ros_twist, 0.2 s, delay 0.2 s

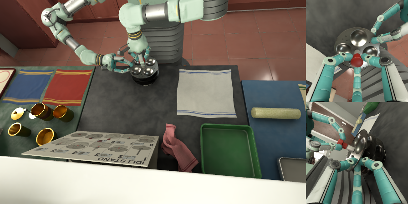R 375 -123 92, 9 98 -18, -2 -18 -98, 0, tips 0 -8 145, 5 4 145, -4 4 146. L 383 -52 148, 0 0 -100, -25 -97 0, 24, tips 0 20 145, 17 -10 145, -18 -10 146. Base. Camera 905 123 751, -43 -14 -89, -9 99 -12

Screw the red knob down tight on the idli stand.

right_twist: {linear: {x: 0.000, y: 0.000, z: 0.000}, angular: {x: 0.00, y: 0.00, z: 0.00}}
right_gripper: {position: 0.046}
right_thumb: {thumb_x: 0.000, thumb_y: 0.000, thumb_z: 0.000}
right_index: {index_x: 0.000, index_y: 0.000, index_z: 0.000}
right_middle: {middle_x: 0.000, middle_y: 0.000, middle_z: 0.000}
left_twist: {linear: {x: 0.001, y: -0.002, z: 0.000}, angular: {x: 0.00, y: 0.01, z: -2.19}}
left_gripper: {position: 0.021}
left_thumb: {thumb_x: 0.000, thumb_y: 0.000, thumb_z: 0.000}
left_index: {index_x: 0.000, index_y: 0.000, index_z: 0.000}
left_middle: {middle_x: 0.000, middle_y: 0.000, middle_z: 0.000}
cmd_vel: {linear: {x: 0.000, y: 0.000}, angular: {z: 0.00}}
